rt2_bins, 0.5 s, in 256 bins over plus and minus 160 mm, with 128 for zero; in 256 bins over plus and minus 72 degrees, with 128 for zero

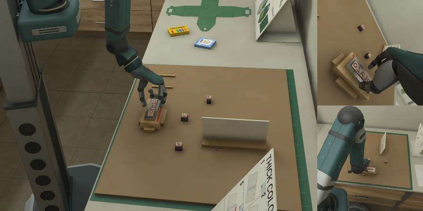R 369 -255 76, -9 -29 -95, 96 -30 0, 26, tips 15 18 124, 16 76 125, 7 43 72. Base. Camera 282 -1461 960, 7 80 -59, 99 -13 -6

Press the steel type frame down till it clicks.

0 127 129 123 128 128 128 180 128 128 128 128 128 128 128 128 128 128 128 128
